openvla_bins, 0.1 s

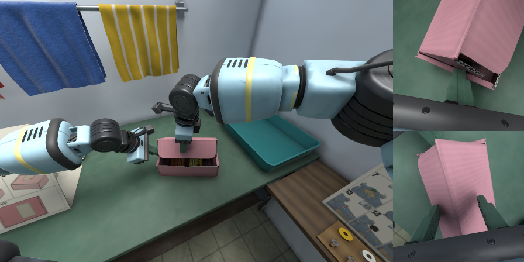R -46 36 477, -13 58 80, 4 -81 59, 63. L -156 85 533, 43 35 83, 18 87 -46, 0. Base. Head 7 41. Camera 1283, 0 -75 -66

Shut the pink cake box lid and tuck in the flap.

128 130 130 138 129 129 99 128 128 128 128 128 128 0 128 128 128 128 128
